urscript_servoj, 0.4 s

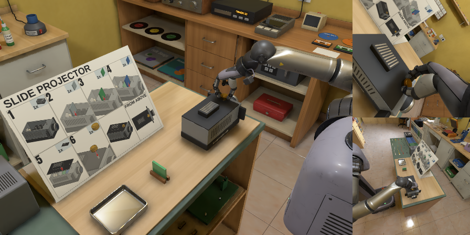R joints 150 102 35 116 71 63 -162, 448 -353 924, 0 0 -100, 100 5 0, 19, tips 13 24 104, 20 55 105, 6 57 106, -8 37 47. Torso joints 737. Base. Camera 101 423 1483, 45 -65 -62, -82 -57 0
servoj([2.6212, 1.7876, 0.6109, 2.0264, 1.2459, 1.1021, -2.8265])
rq_move(194)
set_thumb([0.013, 0.024, 0.104])
set_index([0.020, 0.055, 0.105])
set_middle([0.006, 0.057, 0.106])
set_ring([-0.008, 0.037, 0.047])
set_torso([0.737])
set_base([0.000, 0.000, 0.0000])

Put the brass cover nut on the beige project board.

servoj([2.6246, 1.7767, 0.6136, 2.0180, 1.2556, 1.1096, -2.8297])
rq_move(242)
set_thumb([0.011, 0.037, 0.100])
set_index([0.019, 0.050, 0.104])
set_middle([0.006, 0.049, 0.103])
set_base([0.000, 0.000, -0.0001])
